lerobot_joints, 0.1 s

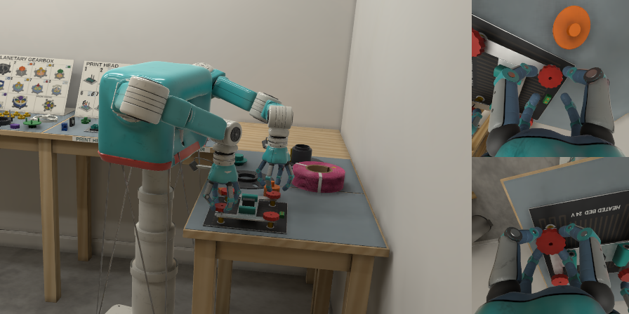R joints 85 80 -95 132 -93 68 -157, 341 -293 916, 1 1 -100, 68 73 1, 39, tips 0 -25 123, 26 0 123, 0 27 123, -26 0 123. L joints 83 -1 -59 61 -110 98 156, 443 -96 934, 0 1 -100, 13 99 1, 55, tips 0 34 123, 34 0 123, 0 -35 123, -35 0 123. Torso joints 447. Base. Camera 772 -1641 1471, -27 92 -28, 95 30 6
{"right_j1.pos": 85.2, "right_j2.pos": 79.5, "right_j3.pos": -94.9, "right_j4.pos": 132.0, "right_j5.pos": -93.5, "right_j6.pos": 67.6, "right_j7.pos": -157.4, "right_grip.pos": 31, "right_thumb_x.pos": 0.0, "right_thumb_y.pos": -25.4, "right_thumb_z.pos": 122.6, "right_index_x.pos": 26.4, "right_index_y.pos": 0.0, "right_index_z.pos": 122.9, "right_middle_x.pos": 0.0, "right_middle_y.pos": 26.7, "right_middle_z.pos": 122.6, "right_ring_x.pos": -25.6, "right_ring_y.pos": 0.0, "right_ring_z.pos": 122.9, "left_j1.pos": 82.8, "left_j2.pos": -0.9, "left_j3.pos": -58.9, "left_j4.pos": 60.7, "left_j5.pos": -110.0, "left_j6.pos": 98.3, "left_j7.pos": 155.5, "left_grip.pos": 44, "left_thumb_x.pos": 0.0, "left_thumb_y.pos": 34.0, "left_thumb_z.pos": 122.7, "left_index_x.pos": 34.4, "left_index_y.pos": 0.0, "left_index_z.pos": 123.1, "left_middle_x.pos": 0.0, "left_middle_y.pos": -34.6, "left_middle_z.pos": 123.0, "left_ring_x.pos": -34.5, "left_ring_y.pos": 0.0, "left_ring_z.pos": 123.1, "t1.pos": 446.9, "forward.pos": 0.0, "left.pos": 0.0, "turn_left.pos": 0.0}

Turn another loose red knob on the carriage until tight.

{"right_j1.pos": 84.5, "right_j2.pos": 79.3, "right_j3.pos": -95.2, "right_j4.pos": 131.9, "right_j5.pos": -94.3, "right_j6.pos": 67.1, "right_j7.pos": -157.3, "right_grip.pos": 19, "right_thumb_x.pos": 0.0, "right_thumb_y.pos": -8.6, "right_thumb_z.pos": 115.1, "right_index_x.pos": 1.5, "right_index_y.pos": 0.0, "right_index_z.pos": 111.3, "right_middle_x.pos": 0.0, "right_middle_y.pos": 2.9, "right_middle_z.pos": 111.2, "right_ring_x.pos": -1.0, "right_ring_y.pos": 0.0, "right_ring_z.pos": 110.8, "left_j1.pos": 82.8, "left_j2.pos": -0.9, "left_j3.pos": -58.9, "left_j4.pos": 60.7, "left_j5.pos": -110.0, "left_j6.pos": 98.3, "left_j7.pos": 155.5, "left_grip.pos": 44, "left_thumb_x.pos": 0.0, "left_thumb_y.pos": 33.7, "left_thumb_z.pos": 122.6, "left_index_x.pos": 34.2, "left_index_y.pos": 0.0, "left_index_z.pos": 123.1, "left_middle_x.pos": 0.0, "left_middle_y.pos": -33.9, "left_middle_z.pos": 122.9, "left_ring_x.pos": -34.7, "left_ring_y.pos": 0.0, "left_ring_z.pos": 123.0, "t1.pos": 446.9, "forward.pos": 0.0, "left.pos": 0.0, "turn_left.pos": 0.0}
